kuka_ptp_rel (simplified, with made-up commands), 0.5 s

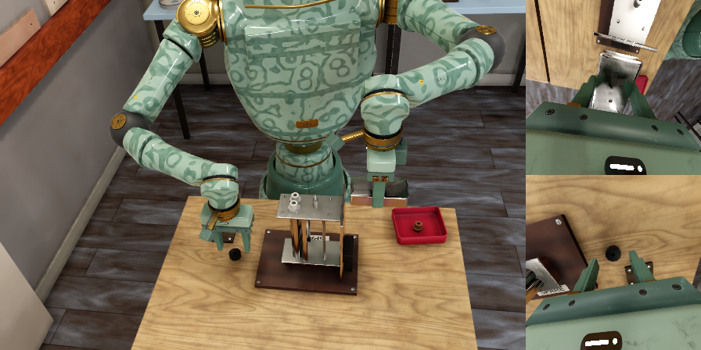R joints 59 42 -67 100 96 -108 -80, 470 -217 42, 0 1 -100, -23 -97 -1, 55. L joints 101 20 -85 79 130 -118 -3, 551 92 255, 0 0 -100, -98 21 0, 58. Torso joints 300. Camera 1248 -108 955, -74 -2 -67, 6 99 -10

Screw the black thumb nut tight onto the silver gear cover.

R: PTP_REL {A1 0.03, A2 -0.05, A3 -0.03, A4 0.01, A5 0.01, A6 -0.06, A7 0.09}
L: PTP_REL {A1 1.99, A2 -15.15, A3 -2.11, A4 -5.69, A5 0.68, A6 2.62, A7 8.12}
L: GRIP(52.2)
